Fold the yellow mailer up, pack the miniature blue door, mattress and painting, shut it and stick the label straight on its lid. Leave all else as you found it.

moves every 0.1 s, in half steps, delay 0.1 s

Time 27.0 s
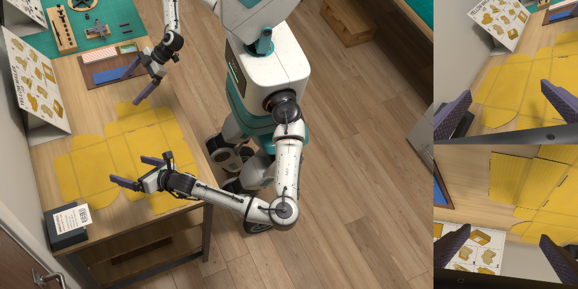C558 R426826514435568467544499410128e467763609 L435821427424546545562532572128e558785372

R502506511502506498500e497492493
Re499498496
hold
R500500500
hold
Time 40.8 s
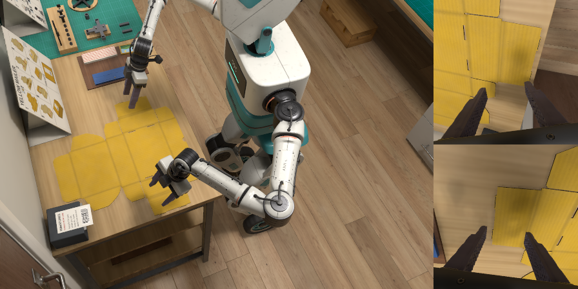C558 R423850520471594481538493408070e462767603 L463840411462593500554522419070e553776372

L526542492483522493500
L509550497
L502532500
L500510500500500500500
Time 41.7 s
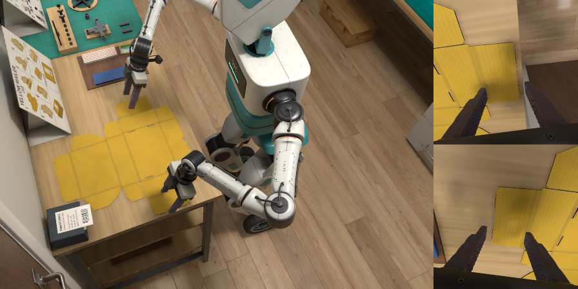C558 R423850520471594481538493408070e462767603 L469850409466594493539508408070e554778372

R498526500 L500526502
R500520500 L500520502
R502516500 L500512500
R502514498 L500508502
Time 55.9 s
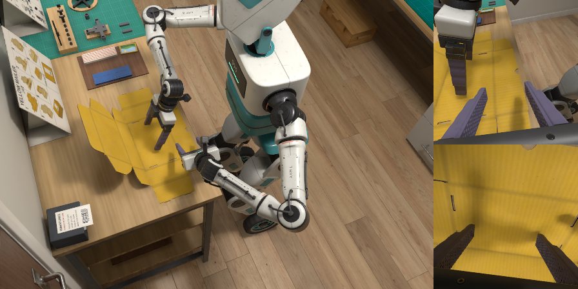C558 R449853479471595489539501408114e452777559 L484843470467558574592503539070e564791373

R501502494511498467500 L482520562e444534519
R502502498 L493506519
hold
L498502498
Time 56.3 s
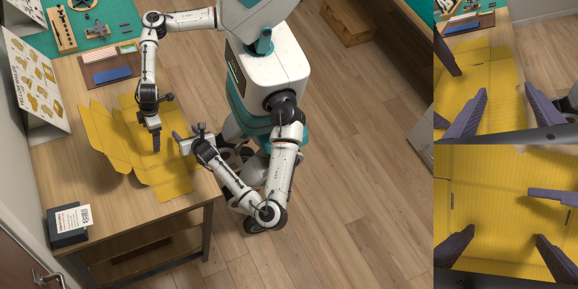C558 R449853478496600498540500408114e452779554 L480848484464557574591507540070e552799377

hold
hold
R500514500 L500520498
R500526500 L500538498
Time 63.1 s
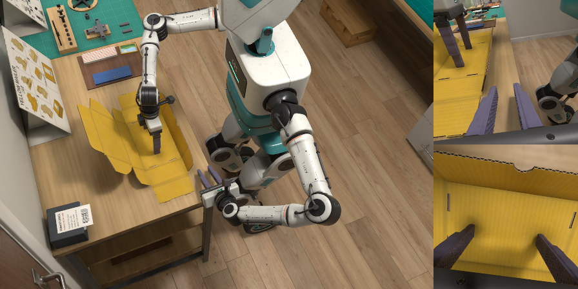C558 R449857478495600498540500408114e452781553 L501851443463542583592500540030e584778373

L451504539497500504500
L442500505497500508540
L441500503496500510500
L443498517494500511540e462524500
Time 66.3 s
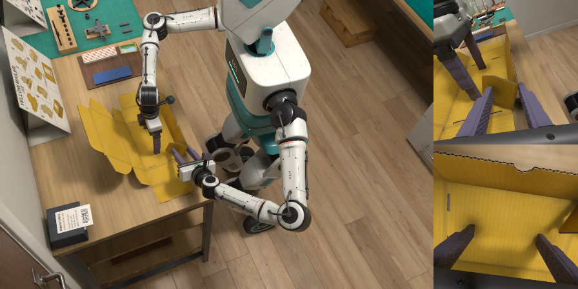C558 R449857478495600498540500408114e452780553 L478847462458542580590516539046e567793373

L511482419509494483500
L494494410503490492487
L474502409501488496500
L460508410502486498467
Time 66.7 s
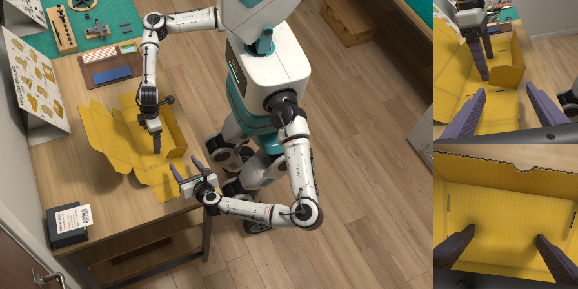C558 R449857478495600498540500408114e452780553 L479843444457543580589505545075e575786372

L446512420502486498500
L432516432501486496466
L420516445500486498500e451524502
L414518454500486498500
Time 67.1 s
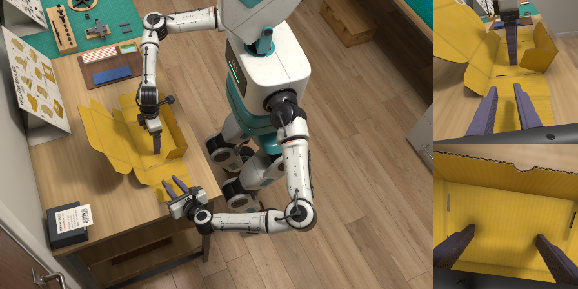C558 R449857478495600498540500408114e452780553 L467846427450543575584503554030e571789373

L411518459500486498500
L409518461500486498500
L409518461500484498500
L414518470502486498500
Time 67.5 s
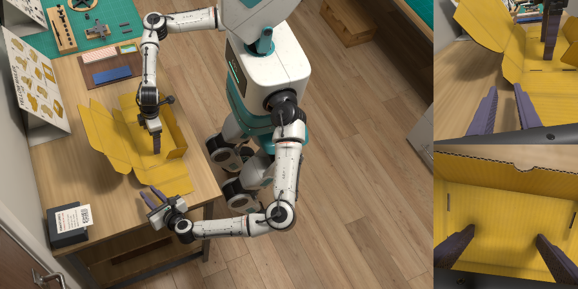C558 R449857478495600498540500408114e452780553 L447849418444542571578501562030e558795375

L433516514500490498500
L462514559500496498520
L517508568503506496500
L560502554508514491540
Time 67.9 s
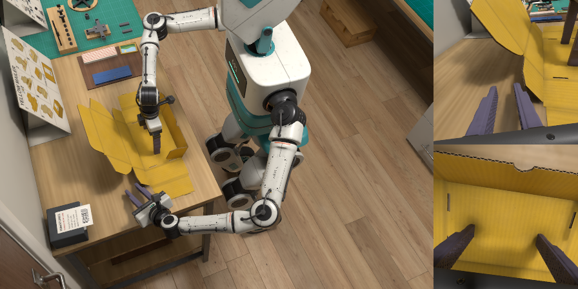C558 R449857478495600498540500408114e452780553 L436852424441542569576499565030e547800378

L558496552510522485500
L529490557511526482540
L504490551511524484520
L490494539508520485507
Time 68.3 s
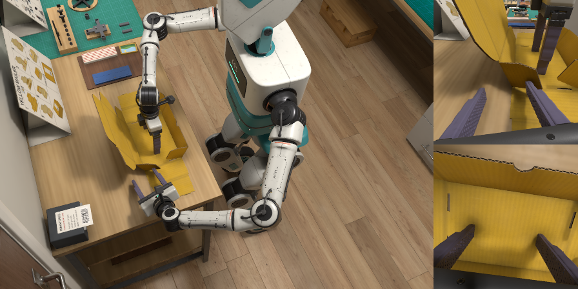C558 R449857478495600498540500408114e452780553 L446850436458542580584486552075e548799378

L482496534508518485500
L480496535506516487500
L475496543506510491500
L470496548503504492460
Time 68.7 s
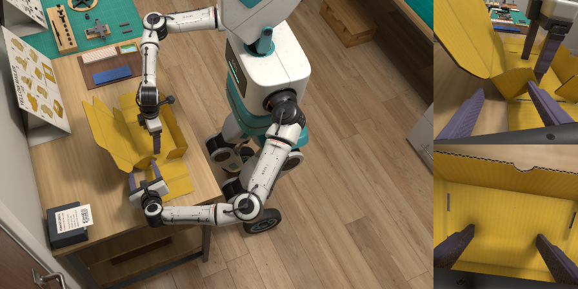C558 R449857478495600498540500408114e452780553 L443849444473541587588474539081e534801383

L479500531501500496460
L491502509500498498460
L498502498
L498502498500500500460
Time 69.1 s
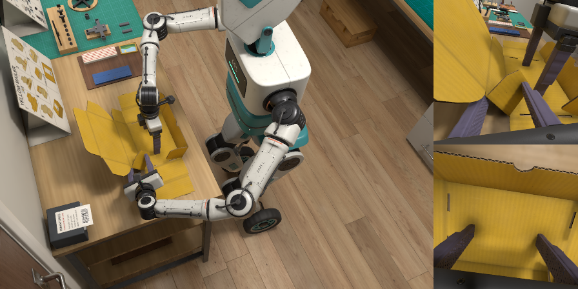C558 R449857478495600498540500408114e452780553 L440848449475541588588471538049e529802387

L498504500500500500460
hold
hold
hold
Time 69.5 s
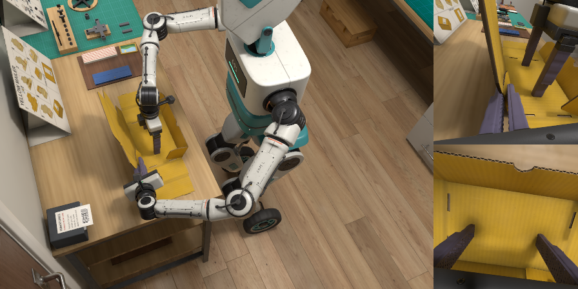C558 R449857478495600498540500408114e452780553 L440848450476540588588471538007e529802387

hold
L496504497500498500540
L497502495500498500540
L497500493500496500540
L500496486498496500540
L506490475497498504540
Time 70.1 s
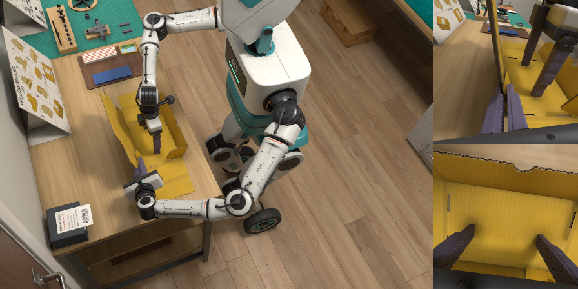C558 R449857478495600498540500408114e452780553 L440848450476540588588471537006e529802387

L515480456493498521540
L523476443486500534530
L517484460488500524500
hold
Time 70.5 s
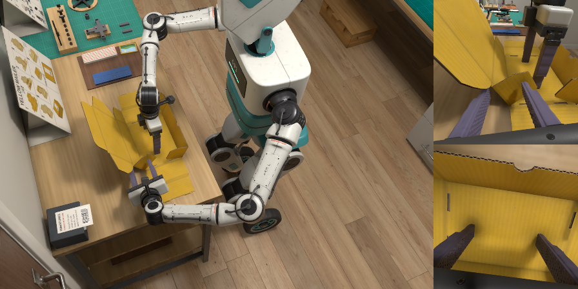C558 R449857478495600498540500408114e452780553 L444844440469542585591486540070e538799381

L498502500
hold
hold
hold
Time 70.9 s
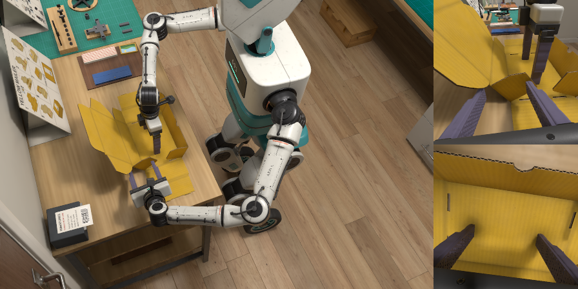C558 R449857478495600498540500408114e452780553 L444843439467543584591490540075e540799380

L506502491
L515500482500500502500e514490490
L520498479488502514500
L519498481474504526500
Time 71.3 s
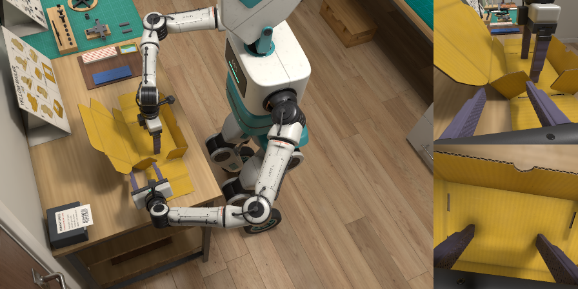C558 R449857478495600498540500408114e452780553 L446843437467543584591491540075e541798379

L519498481465506531500
L519500481460510532500
L519500481458512534500
L521500483456512531500
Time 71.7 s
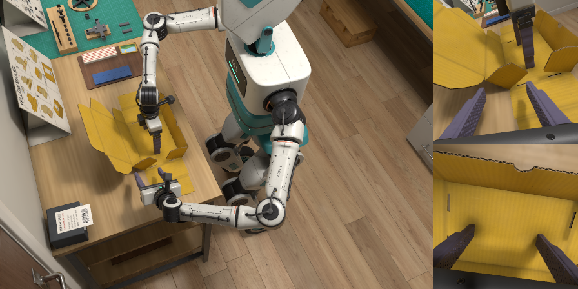C558 R449857478495600498540500408114e452780553 L450842434461553575592517536075e551792375

L523502485455514529500
L523502485455516527497
L525502486455516525500
L524502488454516523500
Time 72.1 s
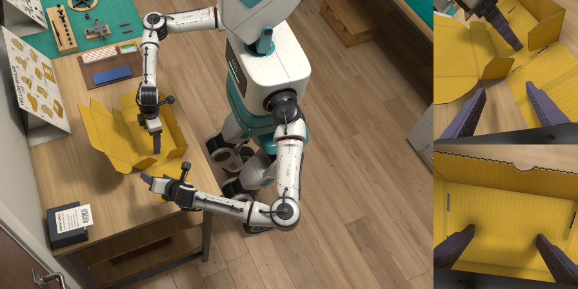C558 R449857478495600498540500408114e452780553 L455842430453565559586549515075e560786372

L524502490452518521500
L524506490453520517500
L524506488453520515500
L524506488451522512500
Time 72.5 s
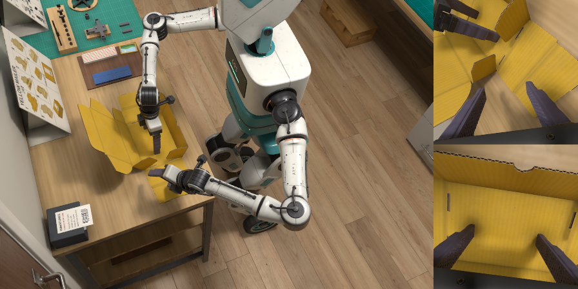C558 R449857478495600498540500408114e452780553 L462842427447576538575563479075e566782371

L524506488450522510500
L522508489450522508500
L520512489450522506500
L520516489451524504500e482504501
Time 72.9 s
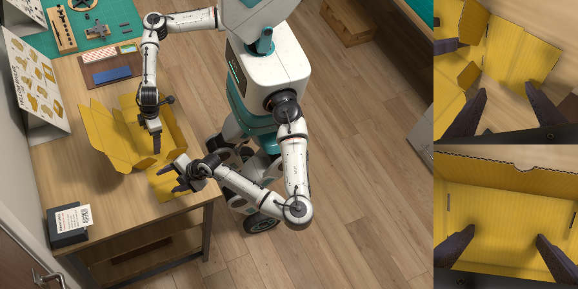C558 R449857478495600498540500408114e452780553 L468843425444581517562554444072e567782371

L516520488449524500500e467506501
L510522487450524498500
L506526489450524496500
L506528491455520493500
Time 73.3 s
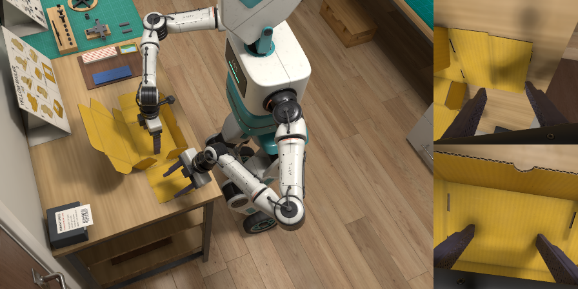C558 R449857478495600498540500408114e452780553 L472846423444583495548528417072e561783372

L501516494472512496500
L498506498490504498500
hold
hold
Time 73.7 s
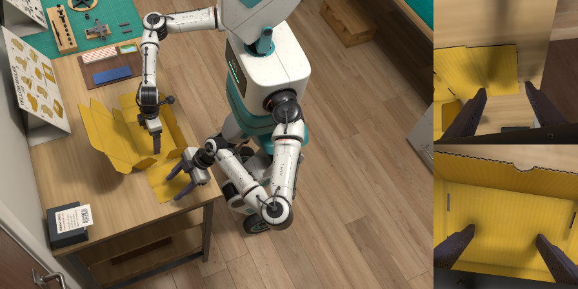C558 R449857478495600498540500408114e452780553 L473850422445582482540507409072e553787373

L498518500
L498532502
L498532502
L498522502
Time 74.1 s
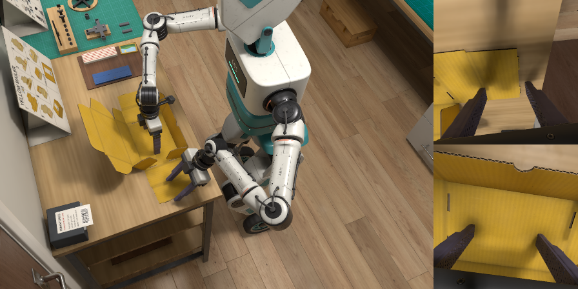C558 R449857478495600498540500408114e452780553 L473853422445582482540507409072e553788373

L497512508
L494510513
L493508517502502498497
L493508517504502499500
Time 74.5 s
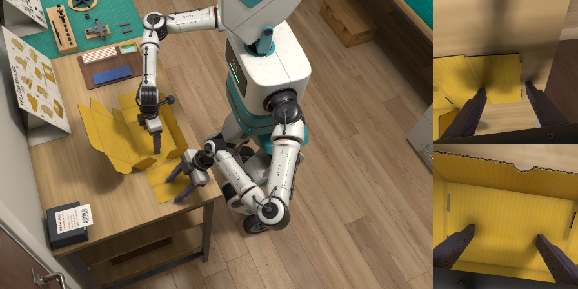C558 R449857478495600498540500408114e452780553 L472855422445581480541505409073e551790374

hold
L494504509
L495498507
L495490507
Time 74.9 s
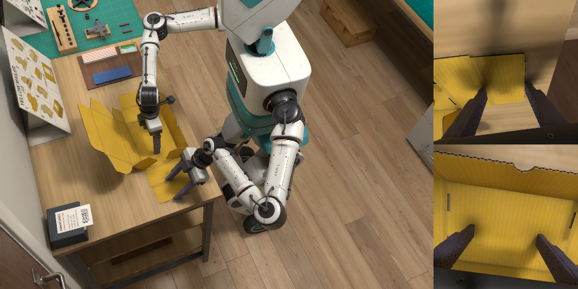C558 R449857478495600498540500408114e452780553 L472855424446582480541505409070e549791375

L494482509
L494478511
L492478513
L492476515e490488500
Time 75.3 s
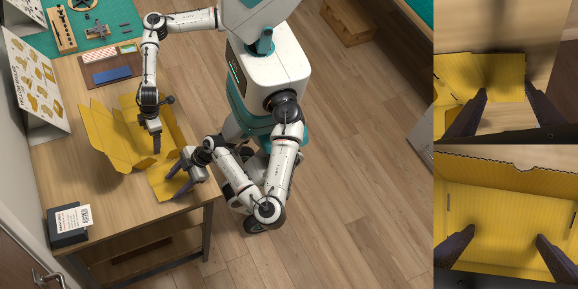C558 R449857478495600498540500408114e452780553 L472852424446582481541505409071e548790375

L489474518e486486500
L488474522
L486476526
L485478528504502503484
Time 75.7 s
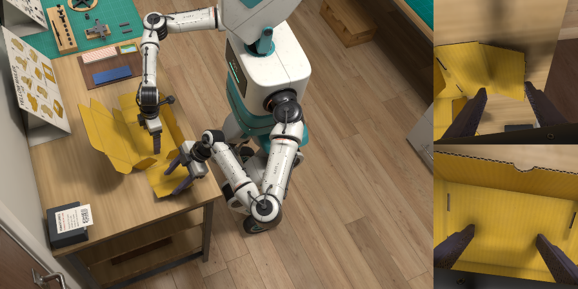C558 R449857478495600498540500408114e452780553 L471846426446582480541505409071e545787375

L488484524
L489492520502504500460
L491498517502502500460
L492504513502502500460
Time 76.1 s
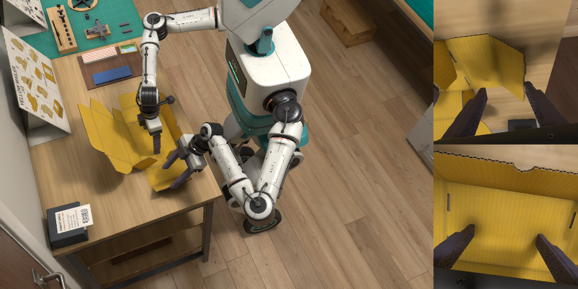C558 R449857478495600498540500408114e452780553 L469842429446582480541505409070e540787377

L495514507502502500467
L497520506502500500475
L497518504
L498512502
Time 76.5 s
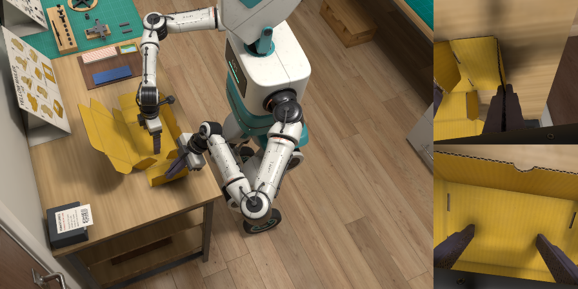C558 R449857478495600498540500408114e452780553 L468843431446582480540505409003e538789377

L498508502
L498506502
L497492506
L494474509
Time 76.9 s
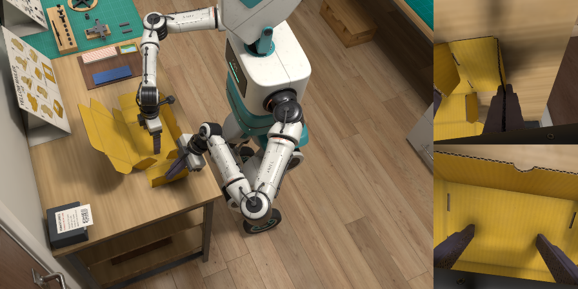C558 R449857478495600498540500408114e452780553 L468845431446582480540505409002e539789377

L491460517
L488458522
L485460532e466480511
L481462542
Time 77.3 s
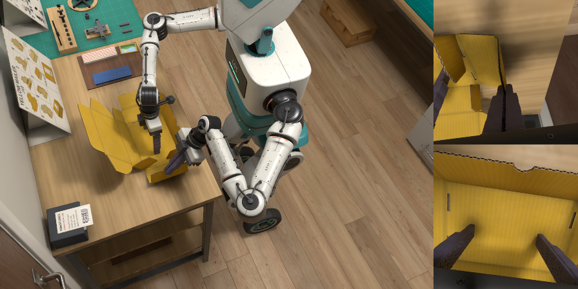C558 R449857478495600498540500408114e452780553 L468837433446582479541503409002e534786379

L476470551
L475480557
L472492560
L475506555510504504538
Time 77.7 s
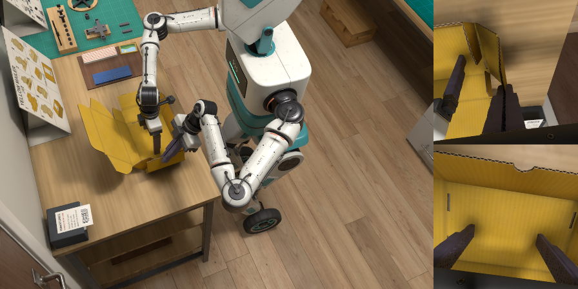C558 R449857478495600498540500408114e452780553 L464828441447582477541501409002e522783385

L485516530
L498522500506502499500
L505522483
L504502476
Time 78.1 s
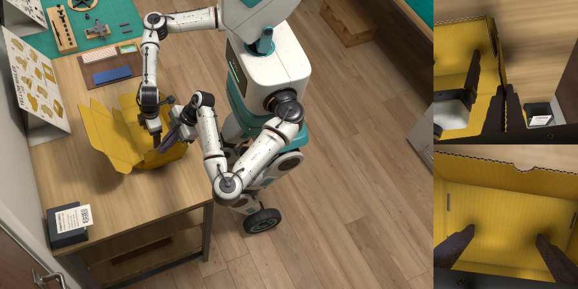C558 R449857478495600498540500408114e452780553 L462828447446582479540503409015e517783389

L512466465
L515446456e546462463
L511462469
L504488490
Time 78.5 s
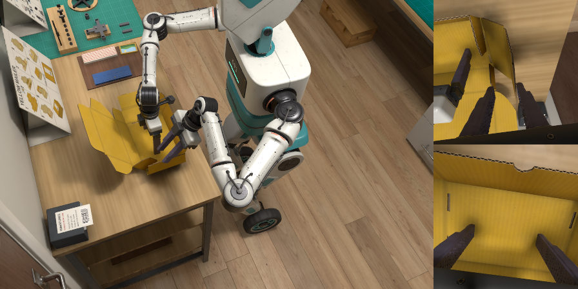C558 R449857478495600498540500408114e452780553 L465822440446582481540505408040e525779382

hold
hold
R497500516500500500486 L491498519503500494500
R493474531498502500460 L487496541504500488500
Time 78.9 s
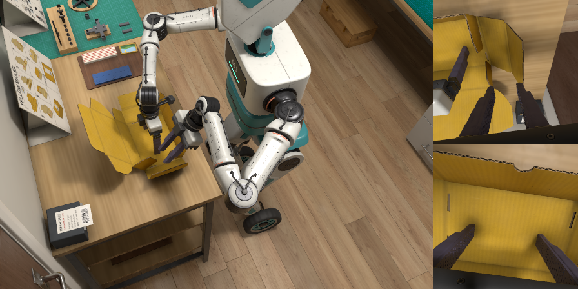C558 R449857478495600498540500408114e452780553 L465820439446582481540505408040e527778382

R485452540487518494460 L485496552504500486500e445478538
R485448542476534486460 L487498553504500486500e452468535
R482460550473542481460 L484504548504500486500e456478535
R481474558473544477460 L482510546504500488512
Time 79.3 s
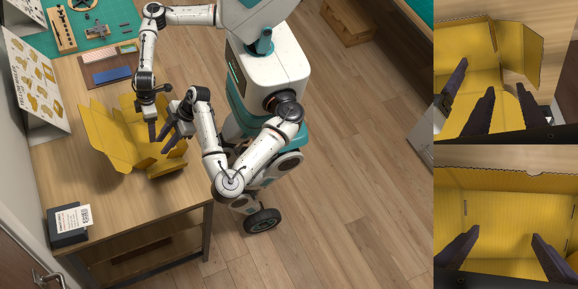C558 R447848486500599489527490404086e452778568 L462819449454587484540504409040e516774389

R478484561474544475460 L482512546504500488500
R478492563474542474460 L481512545504502486525
R476496563475542470473 L481516545504502486500
R476498563475540466500 L481520544506500489522
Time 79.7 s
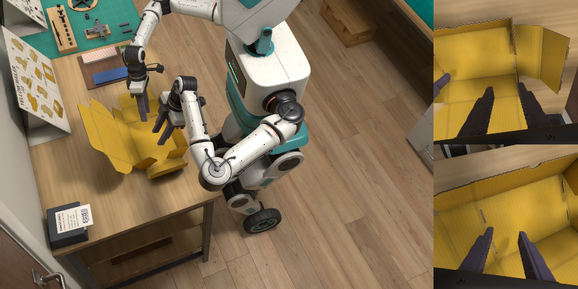C558 R442844499510594467490468406036e458782593 L458821459463592486540503409055e507773398

R477498565477538464500 L483526540506500489500
R477498565480538462500e543504562 L484534534504500488513
R482500564480536460500 L488540526504502488500
R489502565480534458500 L491546519506502489500
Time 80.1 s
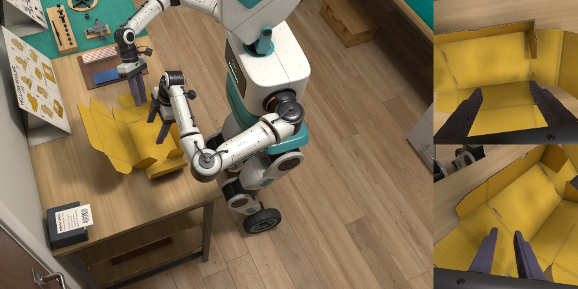C558 R437843513521582446453460421030e468785610 L454827468472595489541502409090e501776406

R511506560483532457500 L496550512506500489500
R530512551485530455500 L497550508504500486500
R548516540485528453500 L497550506504500486500
R556518531486526451500 L497552506504500488500
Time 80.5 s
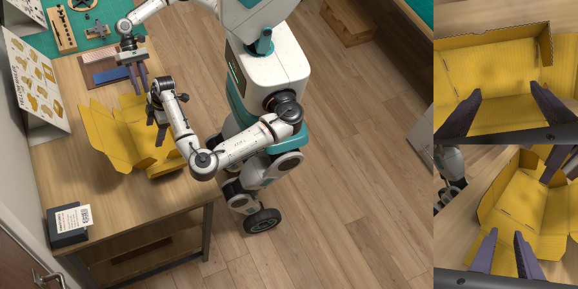C558 R439844527529565430424472442030e477787619 L453838471482598493540501409090e499782409

R560520528486522451500 L499552504504500488500e501520504
R561520526487518455500 L497548504504500488500
R561520526492510472500 L496540501
R557518525 L496530499
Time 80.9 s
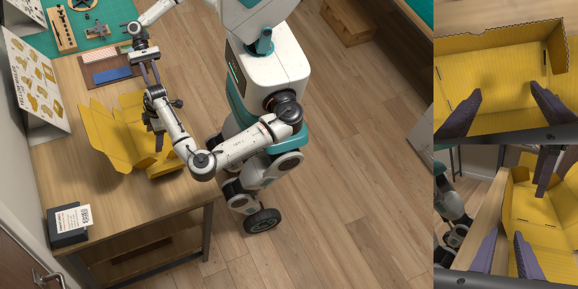C558 R450848533535547419410494458030e486788626 L453848472491599496541500409090e499787412

R536510514 L496516497
R514504504
hold
R500500500
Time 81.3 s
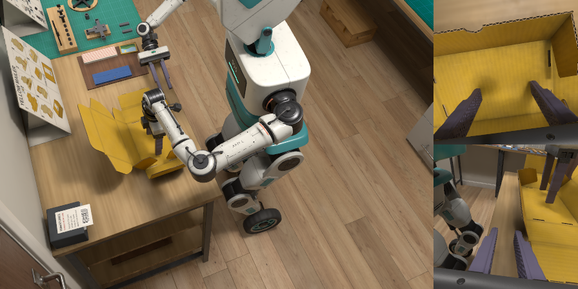C558 R460851537536542417408500461030e490786629 L452853472492600496540500409090e499789412

hold
hold
L502500500
L502498500
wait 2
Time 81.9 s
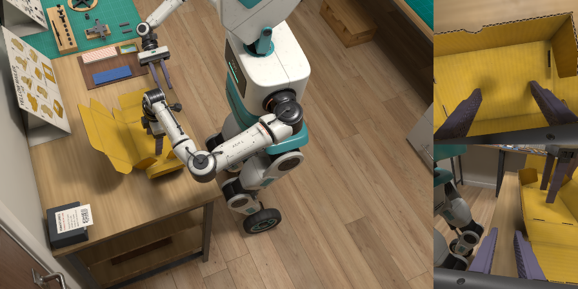C558 R460851537536542417408500460030e490786629 L452853472492600496540500409090e499789412

hold
R514506464 L500512502
R523508433500500500520 L501522504
R498504437499500504500 L502524502
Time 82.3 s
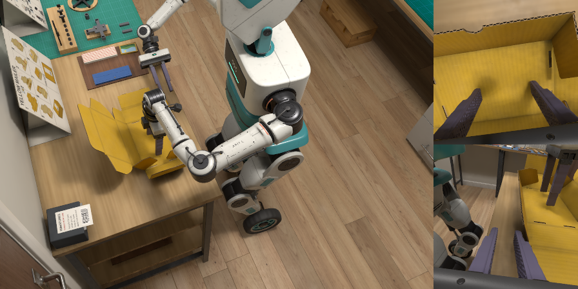C558 R462852531537542417408500460030e490787629 L452855472492600496540500409090e499789412

R467500456497500508540 L500518500
R463498455494500511500 L500518500
R474496447494502513520e477510480 L500524500
R489492440494502515500
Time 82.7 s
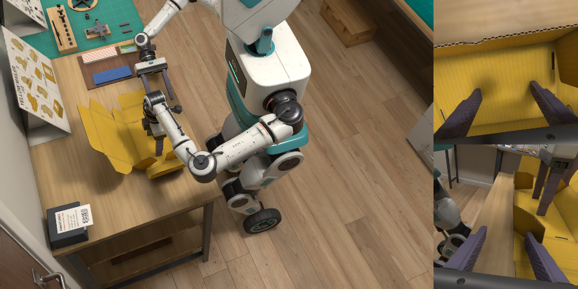C558 R457851520534542416409493460079e484792624 L452856472492600496541500409090e500791412

R500488435494500515500
R516490438496500512500
R525492445497500508460
R517496468498500502460
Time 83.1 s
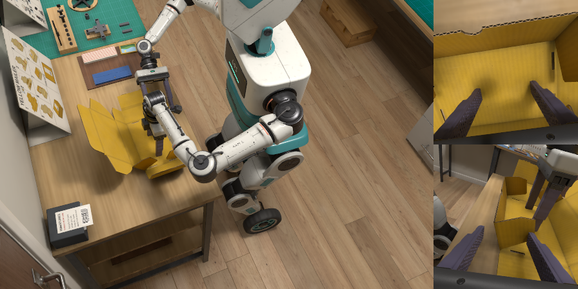C558 R459849506529542414410482460080e481794620 L452856472492600496541500409090e499791412

R506500491500500500460
R500500500500500500460
R498500500500500500460
R496502499500500498490
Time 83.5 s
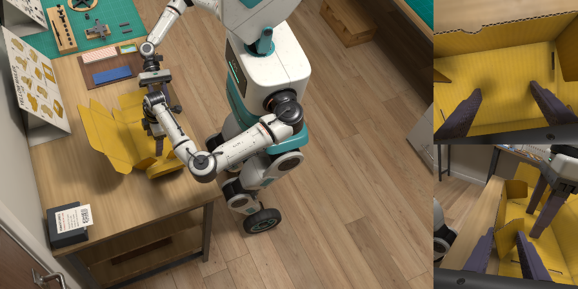C558 R460849504529542414410481461040e480794620 L452856472492600496541500409090e499791412

R496502499500500498490
R498502500500500500481
hold
hold
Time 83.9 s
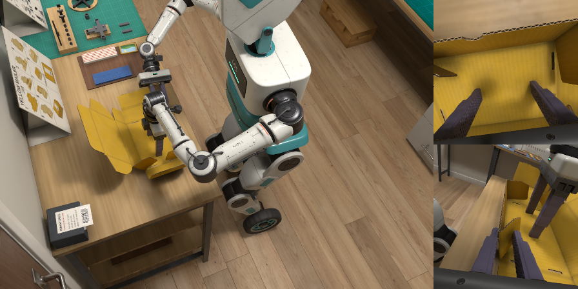C558 R460849504529542414410481461015e480794620 L452856472492600496541500409090e499791412

hold
hold
R496500499500500500540
R494500501500498500540
